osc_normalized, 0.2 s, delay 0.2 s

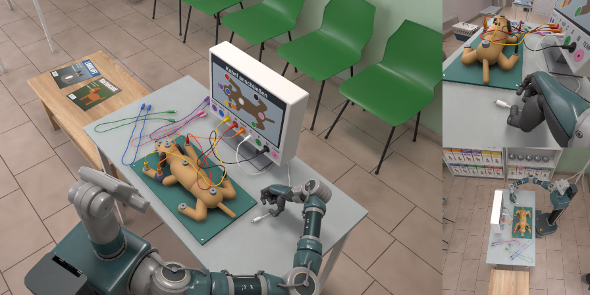R 534 -223 54, -41 24 -88, 52 85 0, 13, tips 17 27 106, 18 67 108, 6 43 75, -10 40 66, -21 39 60. Base. Camera -203 -468 1209, 58 34 -74, 51 -86 0

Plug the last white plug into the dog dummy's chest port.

[-0.002, -0.003, -0.005, 0.000, 0.000, 0.000, 0.74, 0.000, 0.000, 0.000, 0.000, 0.000, 0.000, 0.000, 0.000, 0.000, 0.000, 0.000, 0.000, 0.000, 0.000, 0.000, 0.000, 0.000, 0.000]
